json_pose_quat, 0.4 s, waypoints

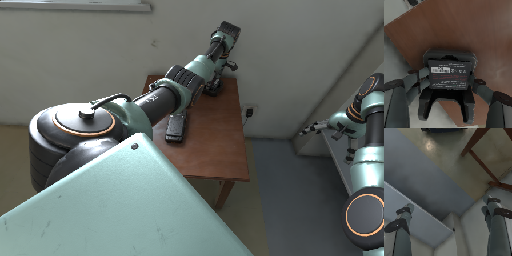R 646 6 81, 0 0 -100, 0 100 0, 126, tips 0 -75 146, 12 74 147, -12 74 147. L 632 515 48, -3 19 -98, -94 -33 -3, 71, tips 0 46 145, 12 -42 146, -12 -42 146. Camera 103 57 601, 39 45 -80, 75 -66 0
{"right": {"position": [0.646, 0.006, 0.081], "rotation": [0.002, 0.000, -1.000, 0.000], "gripper": 0.126, "thumb": [0.000, -0.075, 0.146], "index": [0.012, 0.074, 0.147], "middle": [-0.012, 0.074, 0.147]}, "left": {"position": [0.632, 0.515, 0.048], "rotation": [0.067, -0.813, 0.575, 0.068], "gripper": 0.071, "thumb": [0.000, 0.046, 0.145], "index": [0.012, -0.042, 0.146], "middle": [-0.012, -0.042, 0.146]}}

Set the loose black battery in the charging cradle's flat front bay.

{"left": {"position": [0.634, 0.512, 0.047], "rotation": [0.061, -0.814, 0.574, 0.073], "gripper": 0.056, "thumb": [0.000, 0.025, 0.142], "index": [0.012, -0.024, 0.144], "middle": [-0.012, -0.024, 0.144]}}
